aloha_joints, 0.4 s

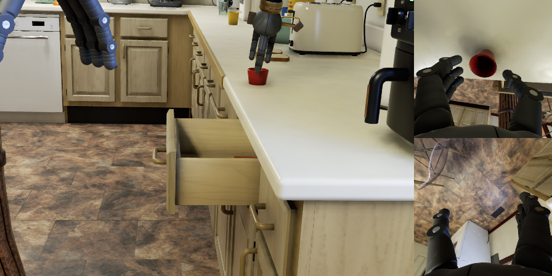R joints 53 0 61 0 -114 -90, 699 -237 391, 0 0 -100, 0 100 0, 126, tips 0 -75 145, 23 74 147, 0 74 147, -23 74 147. L joints -12 71 78 67 -86 114, 338 686 255, -22 7 -97, 54 -82 -19, 75, tips 0 47 145, 23 -46 147, 0 -46 147, -23 -46 147. Torso joints 916. Camera 1277 -625 500, -62 73 -28, 75 66 3
[-0.214, 1.234, 1.369, 1.165, -1.502, 1.989, 0.60, 0.000, 0.047, 0.145, 0.023, -0.046, 0.147, 0.000, -0.046, 0.147, -0.023, -0.046, 0.147, 0.920, 0.000, 1.073, -0.001, -1.993, -1.572, 1.00, 0.000, -0.075, 0.145, 0.023, 0.074, 0.147, 0.000, 0.074, 0.147, -0.023, 0.074, 0.147, 0.916]

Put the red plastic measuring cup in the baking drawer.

[-0.188, 1.149, 1.311, 1.078, -1.484, 1.944, 0.51, 0.000, 0.044, 0.145, 0.023, -0.039, 0.147, 0.000, -0.039, 0.147, -0.023, -0.039, 0.147, 0.920, 0.000, 1.072, 0.000, -1.993, -1.572, 1.00, 0.000, -0.075, 0.145, 0.023, 0.074, 0.147, 0.000, 0.074, 0.147, -0.023, 0.074, 0.147, 0.916]
